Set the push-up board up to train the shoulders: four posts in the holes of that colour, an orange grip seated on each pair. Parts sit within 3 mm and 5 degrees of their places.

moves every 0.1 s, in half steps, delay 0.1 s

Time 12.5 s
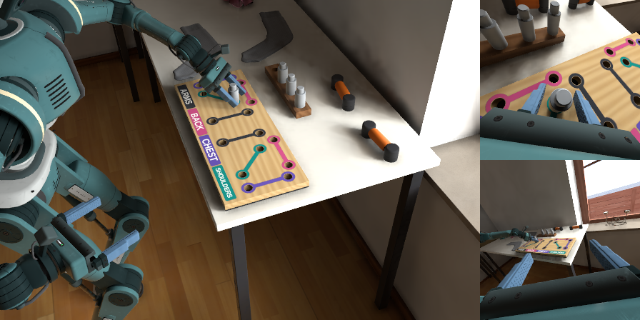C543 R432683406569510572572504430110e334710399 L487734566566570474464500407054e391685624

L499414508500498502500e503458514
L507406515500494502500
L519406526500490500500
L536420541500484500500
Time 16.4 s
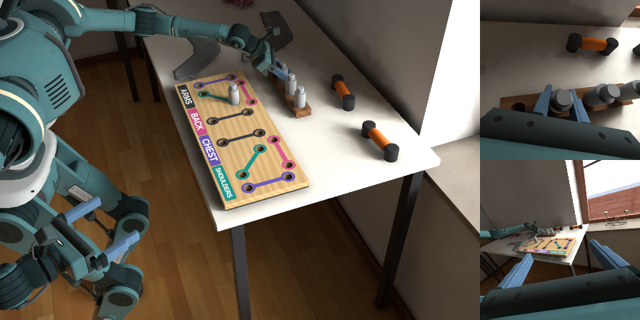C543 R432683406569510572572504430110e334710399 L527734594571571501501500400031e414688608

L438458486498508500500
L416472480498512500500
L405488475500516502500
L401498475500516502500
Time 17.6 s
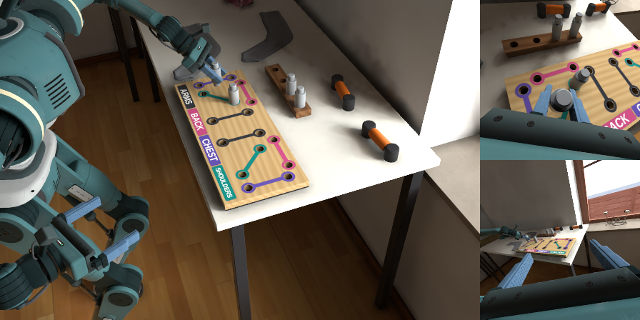C543 R432683406569510572572504430110e334709399 L472725581568571482473501404031e375669633

L465520491
L486514497
hold
hold
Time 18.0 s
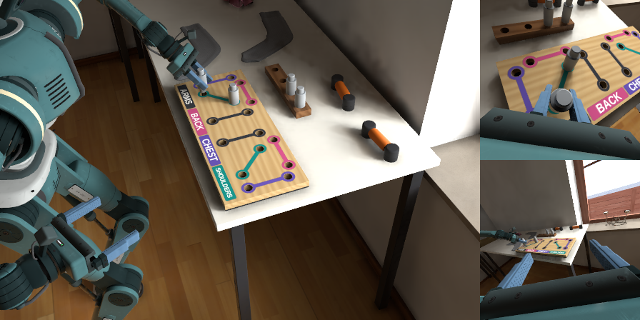C543 R432683406569510572572504430110e334709399 L463729579567571478469500405031e370665634

L500506500500502502500
L498514500502502502500
L500518500
L500518502
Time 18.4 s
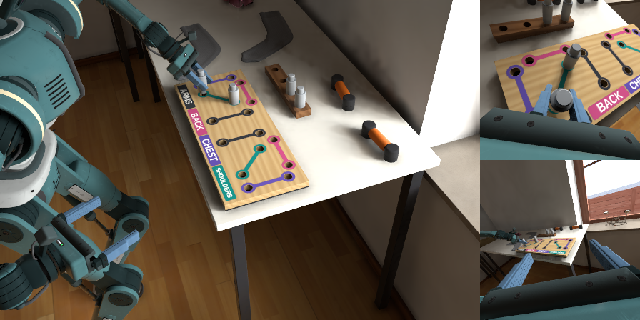C543 R432683406569510572572504430110e334709399 L463730579566571478468500405031e371665634

L500520500
L498522500
L498516500
L498512500
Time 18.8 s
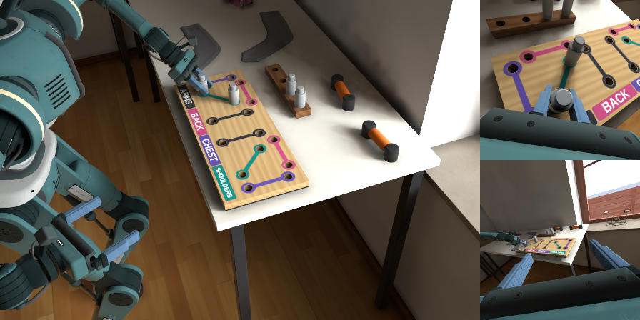C543 R432683406569510572572504430110e334709399 L463734579567571478468501405031e371668633

hold
hold
hold
L498506500498500502523
hold
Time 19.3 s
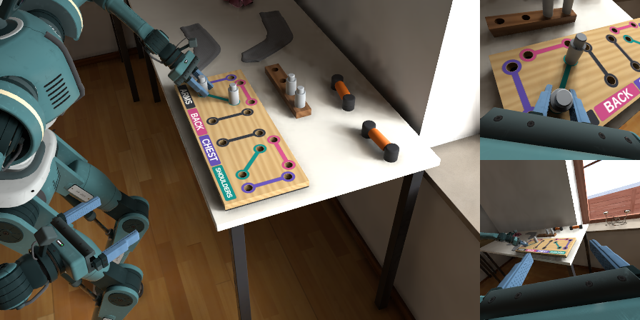C543 R432683406569510572572504430110e334709399 L463735579567571478468501405031e371668633

L498506500500500502500
hold
L500498498
hold
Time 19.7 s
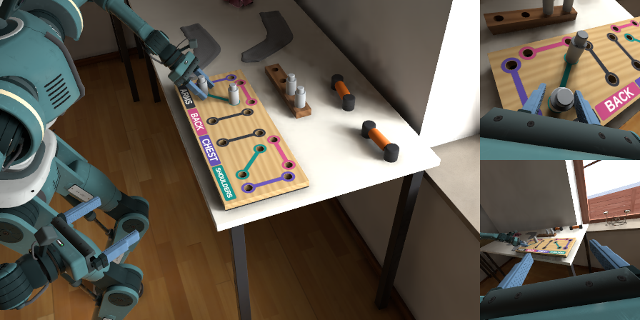C543 R432683406569510572572504430110e334709399 L463736579566572478468500405054e371669633

hold
hold
L498478502
L496454502
L504430504500496500500
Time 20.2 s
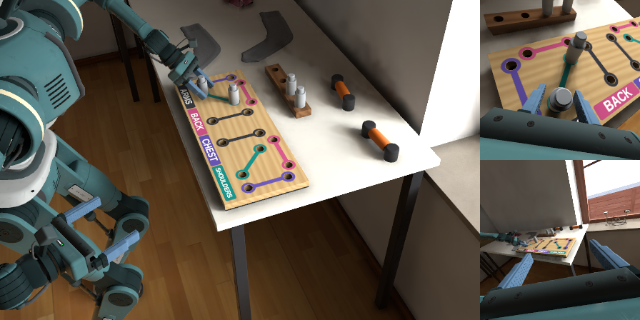C543 R432683406569510572572504430110e334709399 L463734579566572478468500405054e371667634

L520418502500494500500
L552428501500488498500
L580450498500482498500e557544489
L598474497500480498500
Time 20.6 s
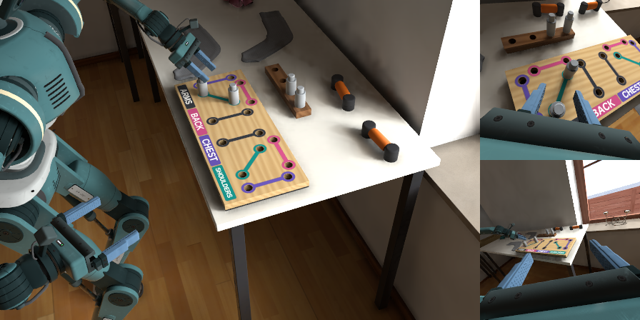C543 R431683406569510572572504430110e334709399 L468719579568571481473500404054e372665634

L606486496502480496500
L606496496502480496500
L604498496500478496500
L604500494500478496500
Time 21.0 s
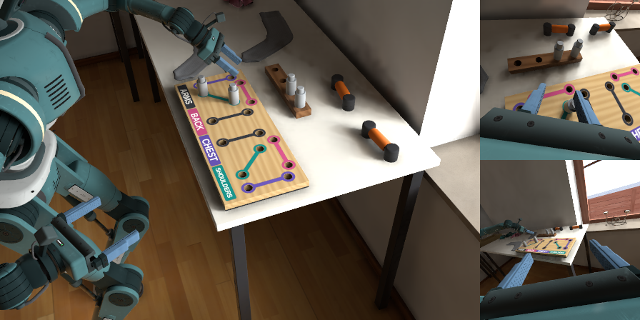C543 R432683406569510572572504430110e334710399 L490714578571570492488501401054e390678627

L604502494502480496500
L600506497502480496500e577520440
L588510498500482496500
L562516498500486496500
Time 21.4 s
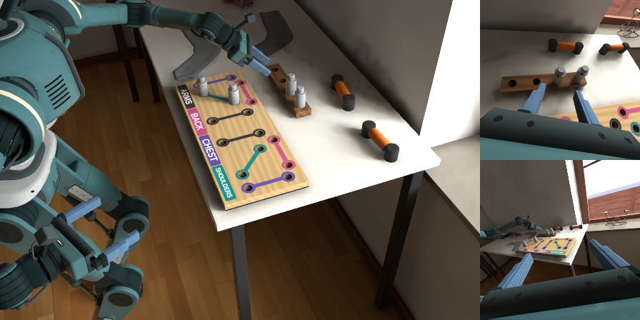C543 R432683406569510572572504430110e334710399 L512715577573569503503500400054e408685614

L536522501502492498500
L516516502
L504506502
hold
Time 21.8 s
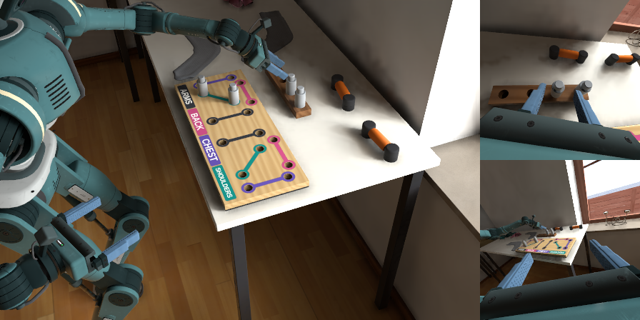C543 R432683406569510572572504430110e334710399 L522718577573568508510500400054e415687607

hold
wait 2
L500502502
hold
hold
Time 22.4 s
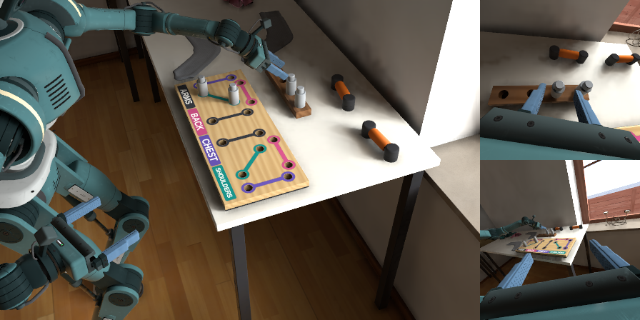C543 R432683406569510572572504430110e334710399 L522718577573568508510501400054e415687607

hold
L508514501
L518530502
L528546503
L533554505
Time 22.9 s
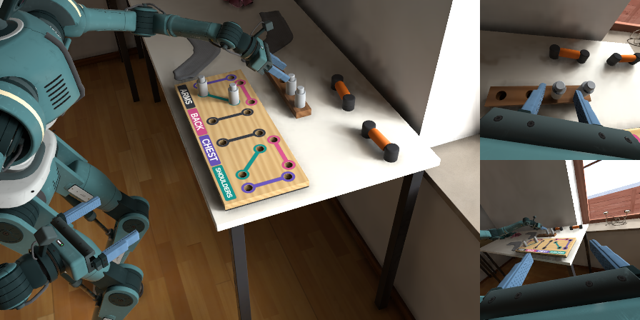C543 R432683406569510572572504430110e334710399 L524721577573568508510501400054e416688606

L530550503
L526542502
L522532502
L516524502
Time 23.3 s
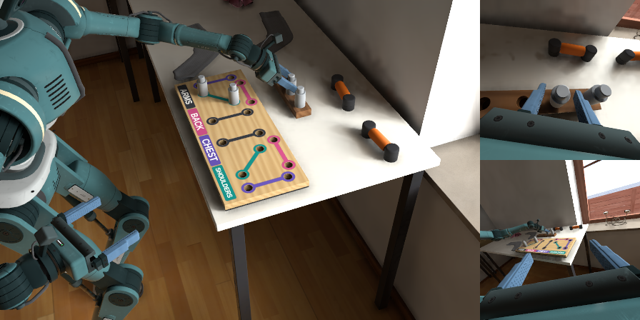C543 R432683406569510572572504430110e334710399 L530732578573568508510500400054e419691599

L508512501
L502504500
hold
L500500500500500500460
L500500500500500500460
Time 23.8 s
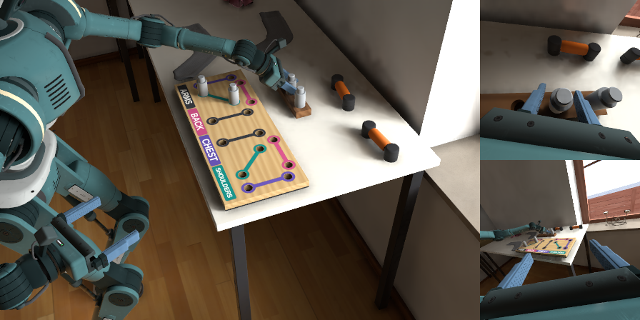C543 R432683406569510572572504430110e334710399 L532736578573568508510500400054e421692597

L500500500500500500460
L500500500500500500460
L500500500500500500464
hold
